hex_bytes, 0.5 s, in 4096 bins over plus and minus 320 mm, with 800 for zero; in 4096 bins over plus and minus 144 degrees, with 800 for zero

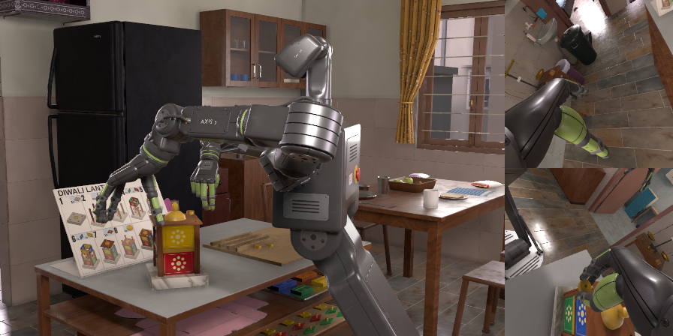R -125 332 1729, 0 100 -1, -15 -1 -99, 17, tips 14 25 124, 24 55 126, 6 57 125, -10 43 56, -22 42 51. L -239 248 1152, -1 100 0, 95 1 -31, 96, tips 15 12 123, 21 -106 124, 4 -106 125, -13 -107 122, -28 -104 102. Base. Camera 574, 0 12 99, 100 -1 0

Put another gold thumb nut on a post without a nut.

71F8607CE80580361FFBC8008008008008008008008008008008008008008008007FC7FC8037FE800800000800800800800800800800800800800800800800800800800800800
